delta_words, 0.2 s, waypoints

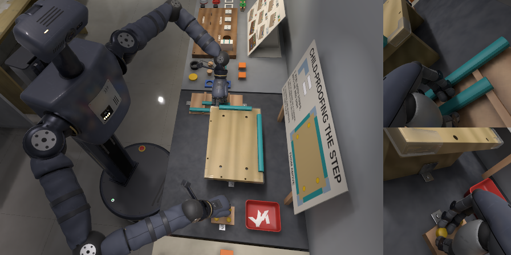R 32 1007 248, 0 100 0, 92 0 40, 10, tips 15 33 124, 23 58 125, 6 57 125, -10 43 56, -22 41 51. L 53 1004 771, 0 100 -1, 13 1 99, 24, tips 15 -27 124, 24 -67 125, 6 -65 124, -10 -40 66, -21 -39 59. Base. Camera 1035, -6 85 53, 100 7 0

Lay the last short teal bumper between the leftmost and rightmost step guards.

R right 1 down 5 near 1 tipaway 0 close 9t500507498i499496499m500497499r500500500l501500501 L right 1 down 6 away 1 tipaway 1 close 9t500495500i500505500m500503501r500500500l500500500
